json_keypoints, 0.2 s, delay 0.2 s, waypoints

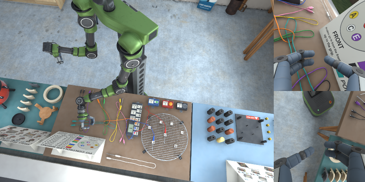R 366 -454 1017, 1 25 -97, 46 86 23, 23, tips 0 -20 130, 12 20 131, -12 19 130. L 539 197 921, 5 72 -69, 92 24 32, 22, tips 0 20 130, 12 -19 131, -12 -19 131. Base. Camera 471 705 2389, -28 -30 -91, -74 68 0
{"right": {"points": [364.1, -483.9, 1133.0, 355.8, -472.3, 1011.9, 375.5, -435.5, 1021.7], "thumb": [0.0, -20.4, 129.6], "index": [11.5, 19.5, 130.7], "middle": [-11.5, 19.5, 130.4]}, "left": {"points": [533.2, 110.5, 1004.8, 558.7, 201.8, 928.2, 520.1, 191.5, 914.7], "thumb": [0.0, 20.0, 129.7], "index": [11.5, -19.3, 130.5], "middle": [-11.5, -19.4, 130.8]}, "base": [0.0, 0.0, 0.000]}

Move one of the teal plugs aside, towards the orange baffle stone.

{"right": {"points": [366.2, -483.6, 1132.8, 356.7, -472.4, 1011.8, 376.5, -435.6, 1021.2], "thumb": [0.0, -21.2, 129.3], "index": [11.5, 19.8, 130.9], "middle": [-11.5, 20.3, 130.4]}, "left": {"points": [555.1, 87.8, 1012.2, 580.1, 163.3, 919.8, 542.3, 147.5, 906.7], "thumb": [0.0, 19.9, 129.8], "index": [11.5, -19.8, 130.7], "middle": [-11.5, -19.9, 130.4]}, "base": [-0.3, -0.4, 0.000]}
